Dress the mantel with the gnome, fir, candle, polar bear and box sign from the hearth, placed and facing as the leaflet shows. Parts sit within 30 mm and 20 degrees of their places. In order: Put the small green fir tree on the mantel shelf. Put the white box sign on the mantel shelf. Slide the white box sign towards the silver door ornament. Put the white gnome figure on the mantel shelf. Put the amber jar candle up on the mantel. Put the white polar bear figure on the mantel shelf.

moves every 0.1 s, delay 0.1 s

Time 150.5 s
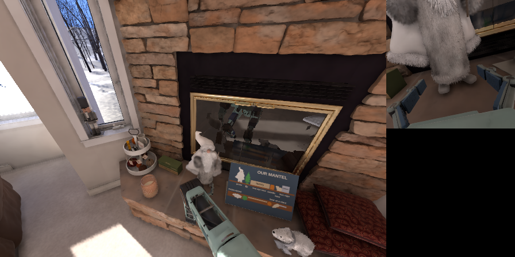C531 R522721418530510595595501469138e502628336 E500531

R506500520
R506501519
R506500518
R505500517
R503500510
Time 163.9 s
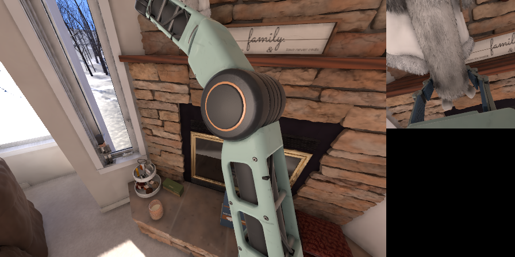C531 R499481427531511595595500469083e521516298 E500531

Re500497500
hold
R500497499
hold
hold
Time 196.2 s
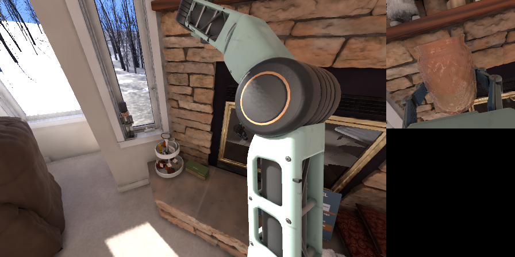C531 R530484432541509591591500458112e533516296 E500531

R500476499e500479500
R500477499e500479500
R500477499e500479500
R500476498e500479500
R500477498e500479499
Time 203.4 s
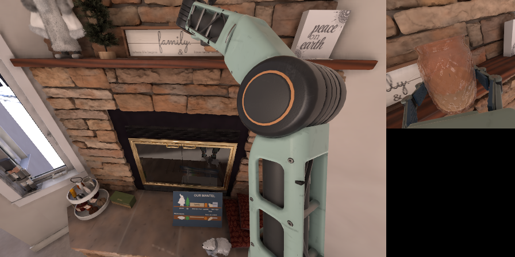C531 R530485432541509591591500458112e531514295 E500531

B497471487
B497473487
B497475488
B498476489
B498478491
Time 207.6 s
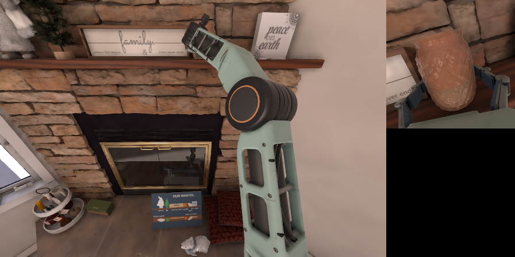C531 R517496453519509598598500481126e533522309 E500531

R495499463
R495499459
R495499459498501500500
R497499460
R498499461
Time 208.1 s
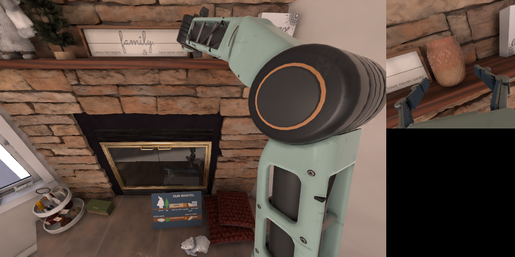C531 R514495432519509598598500481126e535511289 E500531

R499499465499500501500
R499499473
R499500484
hold
R500500499
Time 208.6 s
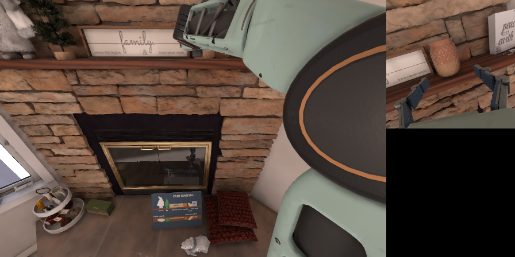C531 R513495418519510598598501481126e535507272 E500531

hold
hold
B500501500
B499504500
B498510501
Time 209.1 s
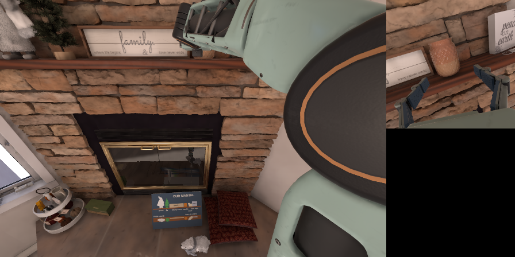C531 R513495418519510598598501481126e535507271 E500531

B496515501
B495520501
B495524502
B494528502
B493531502
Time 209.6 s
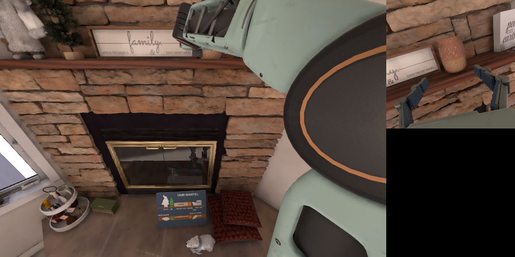C531 R513495418519510598598501481126e536507272 E500531

B493533502
B493535503
B492537503
B492537503
B492536502
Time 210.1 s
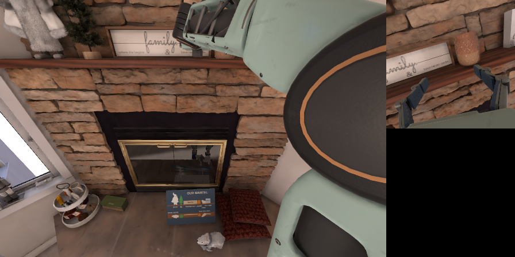C531 R513495418519510598598501481126e537507272 E500531

B492535502
B493533502
B494530503
B494526502
B495523502
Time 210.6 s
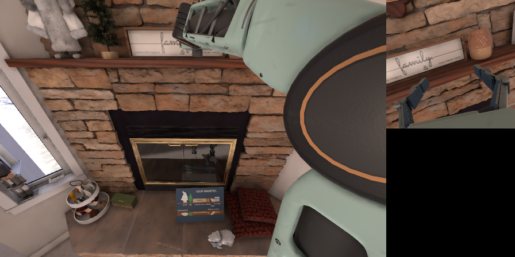C531 R513495418519510598598500481126e536507272 E500531

B496519501
B497514501
B498509501
hold
hold
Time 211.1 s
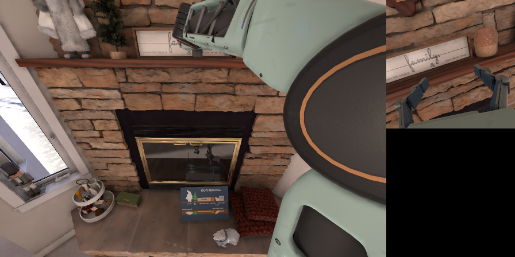C531 R513495418519510598598500481126e535507271 E500531

hold
hold
hold
hold
R500502500
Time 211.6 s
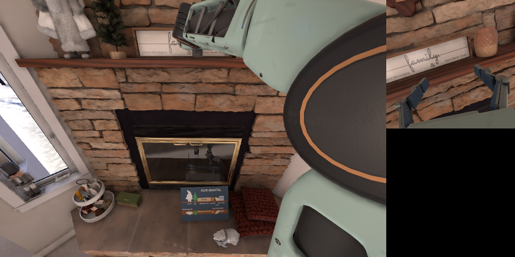C531 R513495418519510598598501481126e535507271 E500531

R500505500e500505500
R500508500e500509500
R500511500e500513501
R500514500e500515500
R500518500e500518500
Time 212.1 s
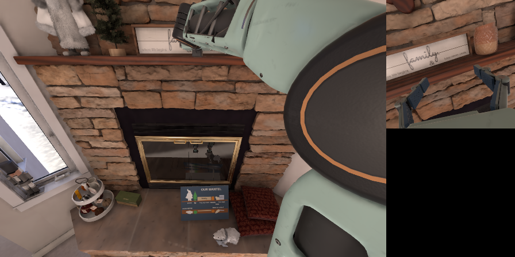C531 R513495417519510598598501481126e535506271 E500531

R500521500e500520500
R500523500e500521500
R500526500e500521499
R500525500e500521499
R500522500e500521500
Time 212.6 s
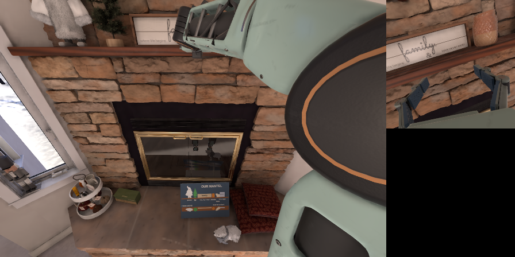C531 R513496418519510598598500481126e535506271 E500531

R500520500e500521501
R500522500e500521500
R500521500e500521500
R500520500e500521500
R500520500e500521500
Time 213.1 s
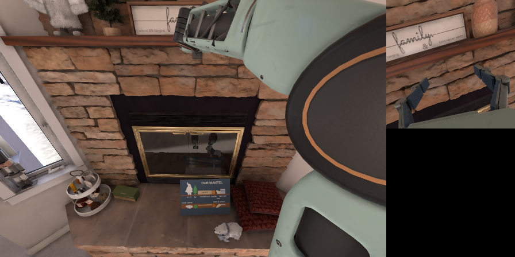C531 R513496417519510598598501481126e535506271 E500531

R500521500e500521501
R500521500e500521500
R500521500e500521500
R499521500e500521500
R500521500e500521500
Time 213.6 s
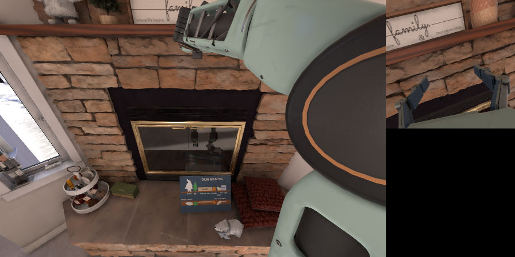C531 R513496418519510598598501481126e535507271 E500531

R500522500e500521500
R500521500e500521500
R500520500e500521500
R500519500e500521501
R500521500e500521500
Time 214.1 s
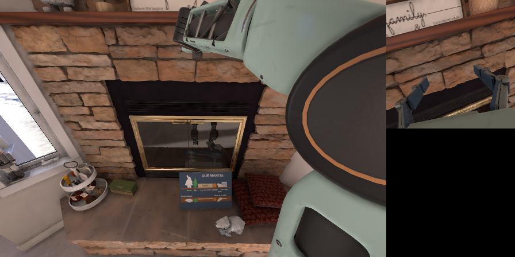C531 R513496418519510598598500481126e535507271 E500531

R500521500e500521500
R500521500e500521500
R500521500e500521500
R500522501e500521500
R500521500e500520500
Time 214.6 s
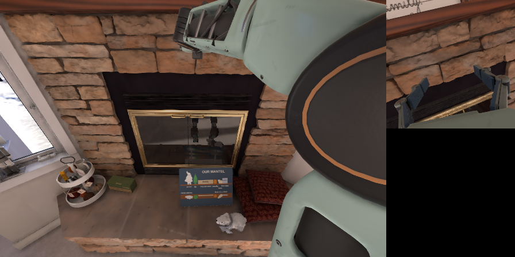C531 R513496418519510598598501481126e535506271 E500531

R500519500e500520500
R500519500e500520500
R499520500e500521500
R501521500e500521500
R501521500e500521500
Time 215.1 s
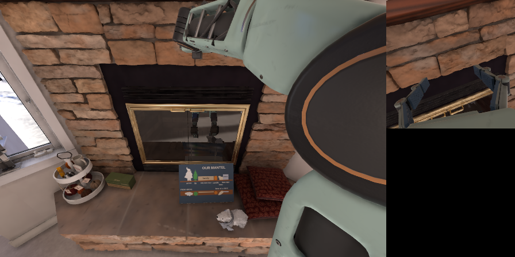C531 R513496418519510598598501481126e535506271 E500531

R500521500e500520500
R499521500e500520500
R500520500e500520500
R500520500e500520500
R500519500e500521500
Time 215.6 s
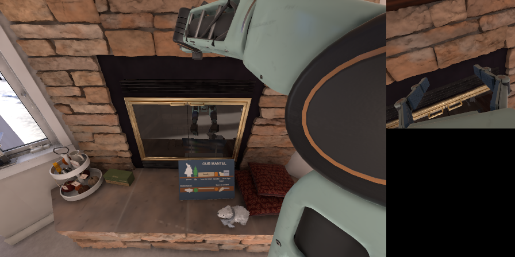C531 R513496418519510598598501481126e535506271 E500531

R500517500e500521501
R500514500e500520502
R500510500e500514501
R500506500e500507500
R500503500e500503500
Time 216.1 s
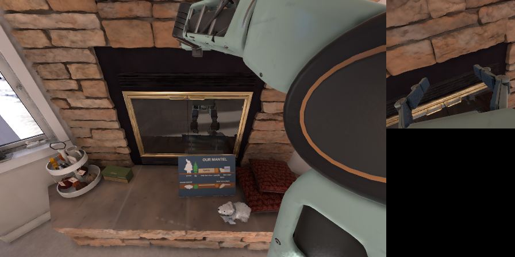C531 R513494418519510598598501481126e535507271 E500531

hold
hold
R501514500499504500489
R501529499498507500500
R499542499498510500500
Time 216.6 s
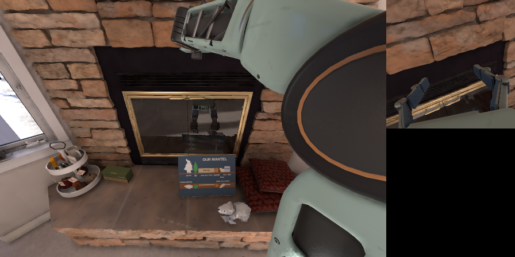C531 R513498418523511597597500477123e534507272 E500531

R500548497498512500500
R501554496497512500500
R502555495498512500500
R502556494498512501500
R502556493498512501500
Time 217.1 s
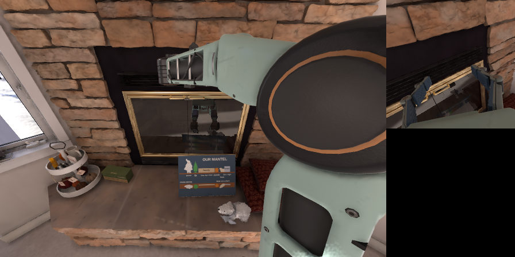C531 R514525416542514590590500457115e533509279 E500531

R504555491499511500500
R504555491499510500500
R504555490499510500500
R504554489499510500500
R504553489500509500500
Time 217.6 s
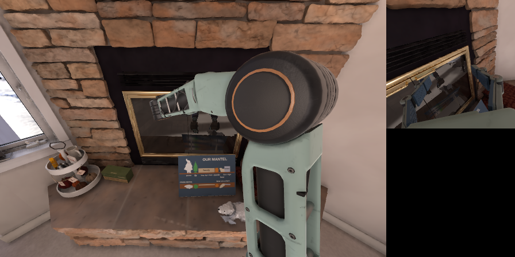C531 R516555411558515580581500441115e528513291 E500531

R504554488500509499500e491516531
R505553487499509499500
R506553487500509500500
R505553486500508500500
R505553485500508499500
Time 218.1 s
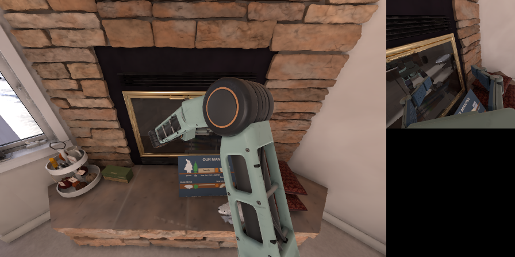C531 R518584404570515570570501429115e522521306 E500531

R506553484500508499500
R505553484500508499500
R505551483500508499500e487531528
R505551483500507499500
R506551482500507499500
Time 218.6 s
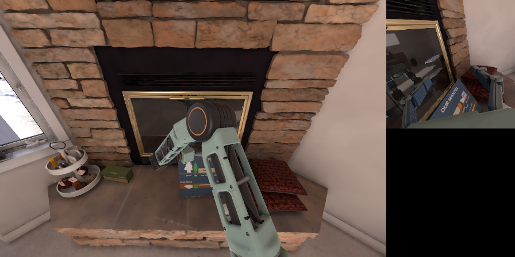C531 R521613395580513559559500420115e514536321 E500531

R506551482501507499500e480534518
R506551481501507500500e476535514
R505551480500507500500e477536513
R506550479500507499500e475536509
R506550479500507499500e477539508
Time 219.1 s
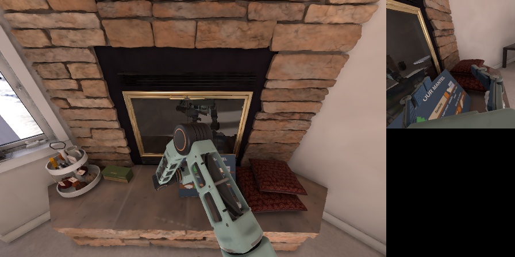C531 R524638386586511549550500413115e503555331 E500531

R505549479500507500500e485541509
R506549478500507500500e490543510
R506548477500507499500e485542504
R507549476500507499500e482542499
R506548476500506500500
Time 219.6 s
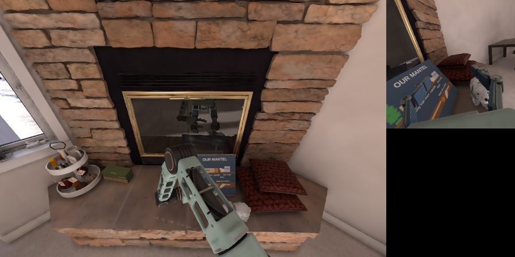C531 R528669373593508536536500407115e492579335 E500531

R506547476500506500500
R506548475500507500500
R506547473500508500500
R505543475500507500500
R504538477500506501500
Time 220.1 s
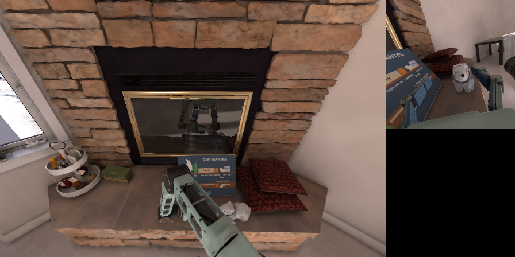C531 R531694359597506523523500403115e488604334 E500531

R503530482500504501500e503527496
R503521487500503501500e504519498
R502512493e504511500
Re502503501
R500500499
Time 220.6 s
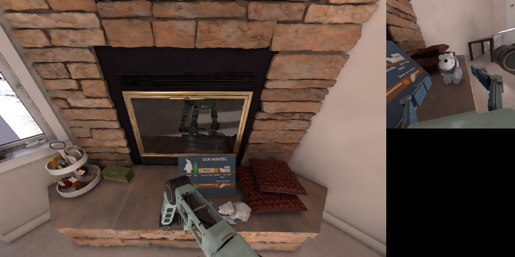C531 R532706352598507517517500401115e489618332 E500531

hold
R501502500
R504511502500501500500
R509520503
R515523504
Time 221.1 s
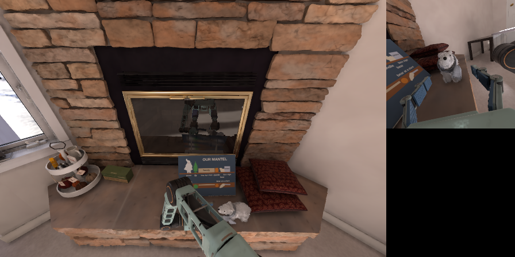C531 R534709352599507516516500401115e490620332 E500531

R519521504500501500500
R522513504
R523506504
R523501503
R523500503
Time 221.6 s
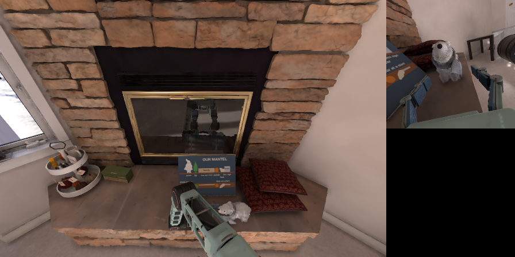C531 R545717354599506514514500401115e495628332 E500531

R522499503
R522500503
R522500503e513496507
R522500503
R521500503
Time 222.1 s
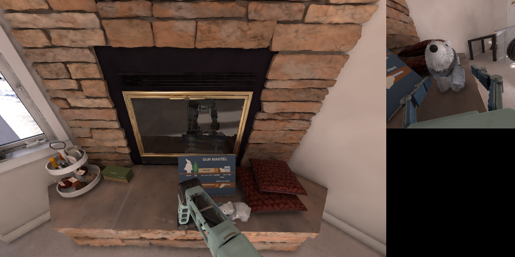C531 R557717356599507515515500401115e500627336 E500531

R519500503
R511500501
hold
R500500500
R500500500500500500460
R500500500500500500460
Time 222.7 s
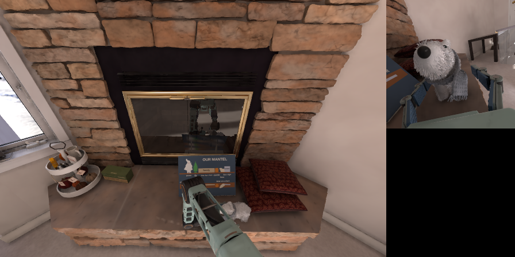C531 R563717357599507515515500401115e504626337 E500531

R500500500500500500460
R500500500499500500460
R500500500499500500460
hold
hold
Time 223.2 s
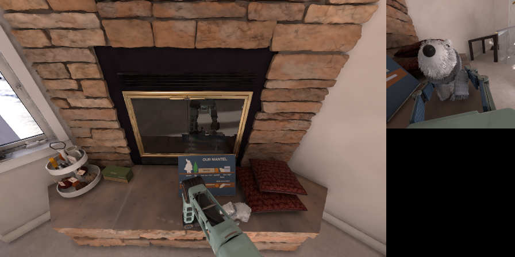C531 R564717357599507515515499401082e504626337 E500531

hold
hold
hold
hold
hold
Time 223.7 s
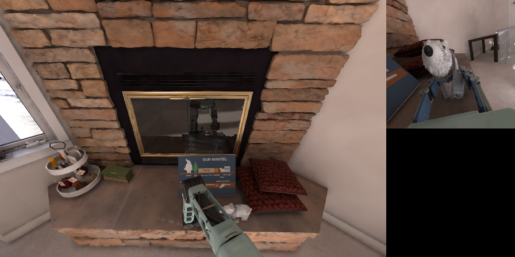C531 R564717357599507515515499401059e504626337 E500531

hold
hold
hold
R500500501
hold
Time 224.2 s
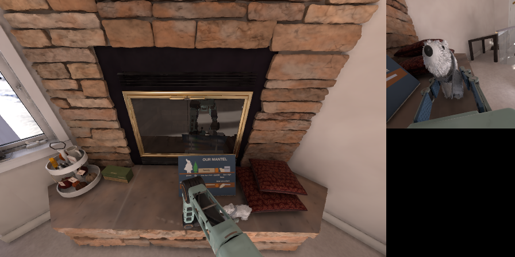C531 R563717357599507515515499401055e504626337 E500531

hold
hold
R501489500501500500500
R501476500
R500465500
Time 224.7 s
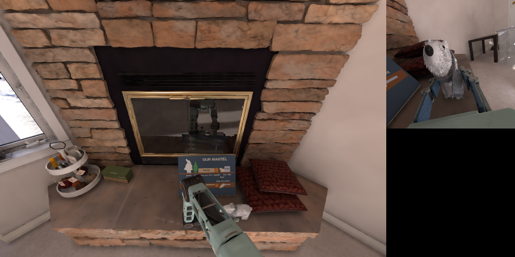C531 R564714357599507515515500401055e503624338 E500531

R500459500e501458510
R499452501501501500500
R499448502
R497447505500502499500
R495447508500503499500
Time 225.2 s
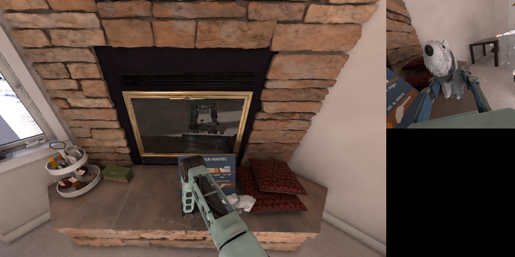C531 R563692358598508515515501401055e503600342 E500531

R494447511500503499500e507453498
R494449513500503499500
R494448514500503499500
R494448515500503499500
R495449516
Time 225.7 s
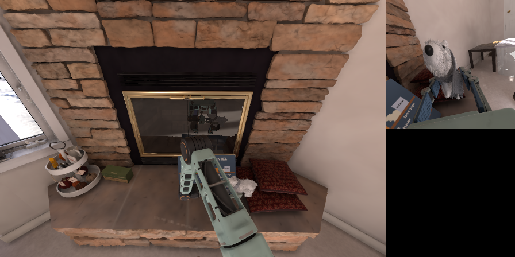C531 R560661365599508511511500401055e505573340 E500531

R496450518500502499500
R496449519e510466488
R497450519
R498449519
R498450520
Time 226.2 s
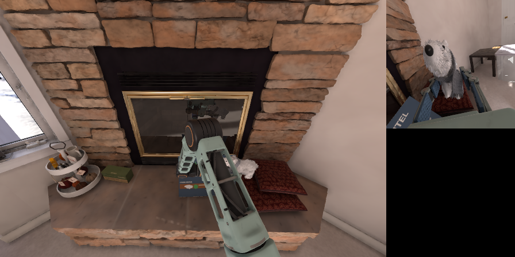C531 R558636373599508508508500400055e510553333 E500531

R499450521
R500451521
R501451521
R502450521500499500500
R503451522500498499500
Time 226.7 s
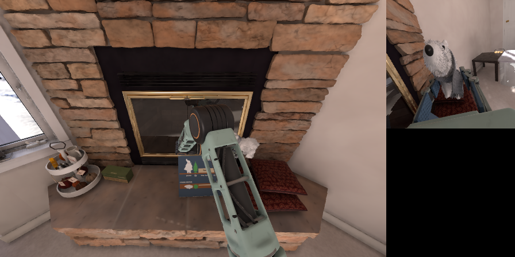C531 R558608384599508508508500400055e514539325 E500531

R504450523501497499500e510485488
R504452522501497499500
R506450522500497499500
R506451523500496499500
R508452522500495500500
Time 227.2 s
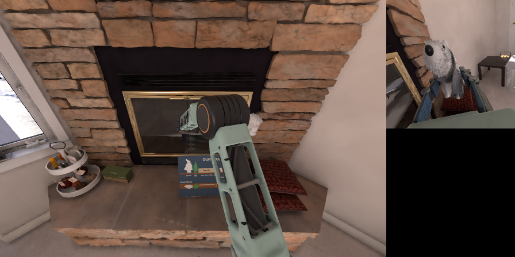C531 R560581396599508512512500401055e519531318 E500531

R509450522500494500500
R510451521501494499500
R510451521501494499500
R511450521500493499500
R512451519500493499500
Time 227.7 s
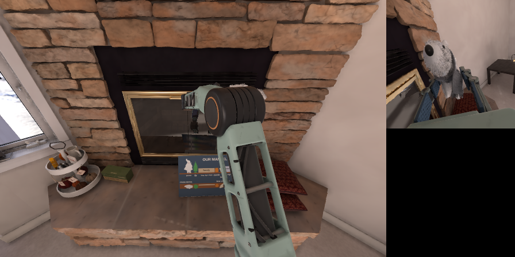C531 R565552409597508522522501402055e522526313 E500531

R513450518501492499500
R514450517501491499500
R515450515500491500500
R514449513500491500500
R514448511501490499500
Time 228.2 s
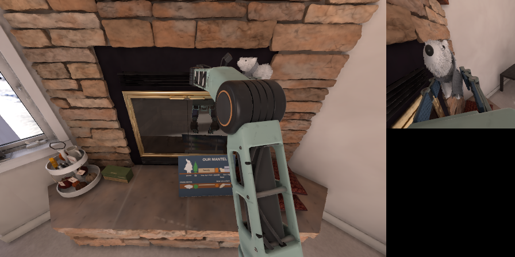C531 R573524418593508535535500406055e527522308 E500531

R513449507501490499500
R513448504501490499500
R510452501500491499500
R508458499500492500500
R505466499501493500500
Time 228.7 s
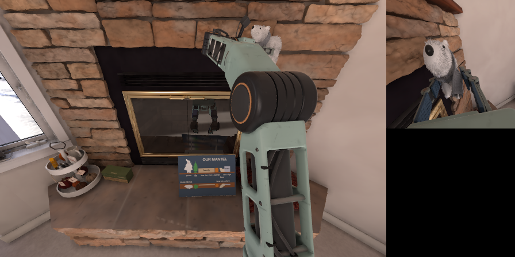C531 R580498420586508550550500414055e532518303 E500531

R504474497501495499500
R502487499
hold
hold
R500500499
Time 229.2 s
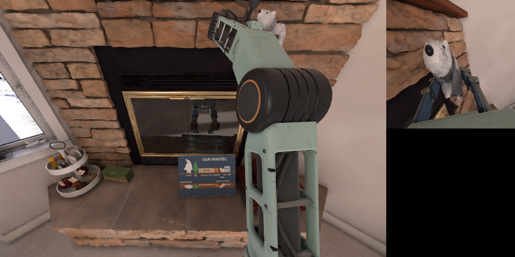C531 R582489420583507555555500417055e534516300 E500531

hold
R500498500e503498500
R500494500e503495501
R500491500e502492500
R499488500e500488500
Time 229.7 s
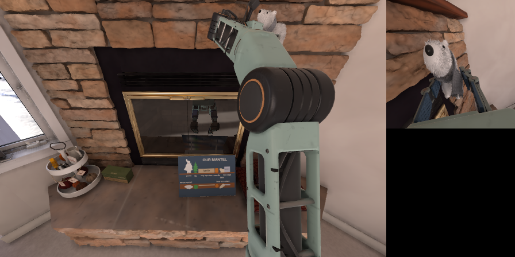C531 R582488419583507555555500417055e535517300 E500531

R500485500e500485500
R500482500e500481500
R500479500e500479500
R500476500e500479501
R500473500e500480502
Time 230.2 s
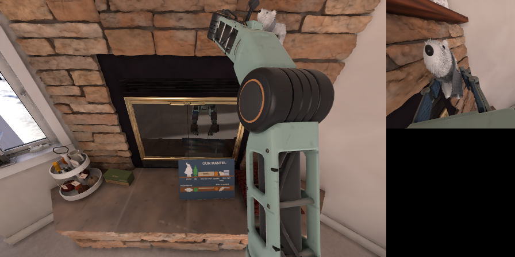C531 R581488419583507555555500417055e535518300 E500531

R500475500e500480502
R500478500e500479500
R500479500e500479499
R500478500e500479499
R500478500e500479500
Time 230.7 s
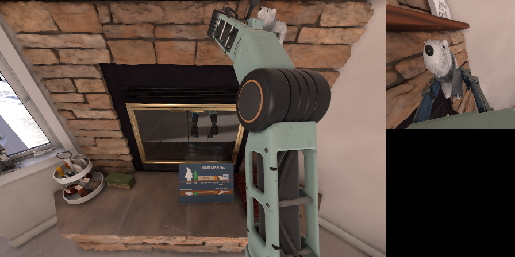C531 R582487419583507555555500417055e535518301 E500531

R500478500e500479500
R500480499e500479499
R500481499e500479499
R500479500e500480500
R500479500e500480500
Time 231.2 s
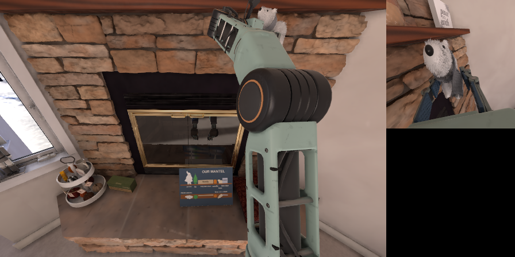C531 R582487419583507555555500417055e535518301 E500531

R500480500e500479500
R500480500e500479499
R500478500e500479500
R499478500e500479500
R500480500e500479499
